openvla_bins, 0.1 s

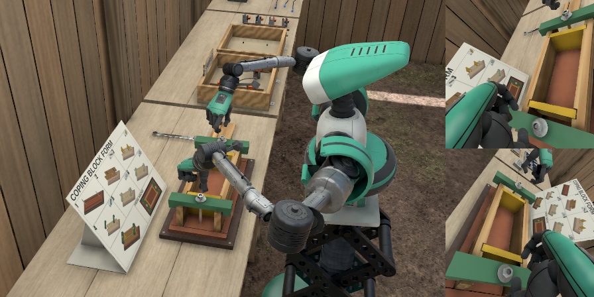R -3 -68 1825, -3 83 56, -46 49 -74, 19, tips 17 23 107, 17 70 108, 7 43 74, -10 40 65, -21 39 60. L -80 116 1544, -3 83 55, 55 47 -69, 19, tips 17 -23 106, 17 -70 108, 6 -44 75, -10 -40 66, -22 -39 60. Base. Camera 1148, 3 -83 -56

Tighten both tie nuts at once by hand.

128 128 128 128 128 128 52 128 128 128 128 128 128 128 128 128 128 128 128 128 128 128 128 128 128 128 128 128 49 128 128 128 128 128 128 128 128 128 128 128 128 128 128 128 128 128 128
